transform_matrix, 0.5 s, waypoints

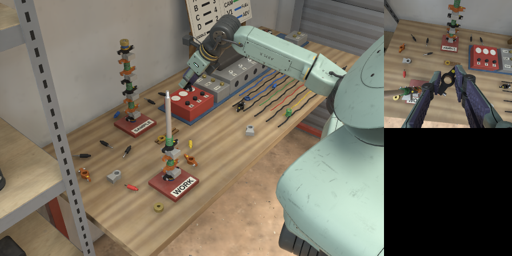R 840 -163 1041, 55 10 -83, 29 -95 7, 27. Base. Camera -7 503 1674, 62 -50 -61, -63 -78 0
matrix: 0.783 0.289 0.551 0.840 0.279 -0.955 0.105 -0.163 0.557 0.072 -0.828 1.041; gripper: 0.027
base: 0.000 0.000 0.000

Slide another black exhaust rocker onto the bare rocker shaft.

matrix: 0.794 -0.238 0.559 0.800 -0.151 -0.969 -0.197 -0.078 0.589 0.072 -0.805 1.125; gripper: 0.022
